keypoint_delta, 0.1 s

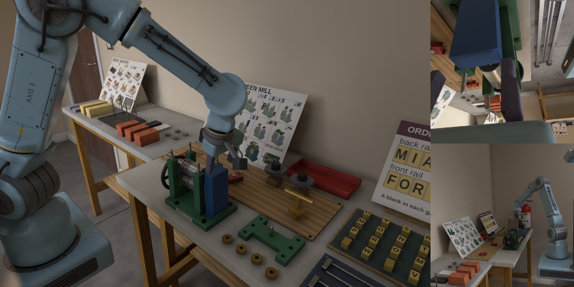R -14 338 585, -18 97 18, -71 -1 -71, 68. Base. Camera 1369, 0 42 91, 100 1 0

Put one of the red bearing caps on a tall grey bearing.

R505485520477502468531502527 B500500500
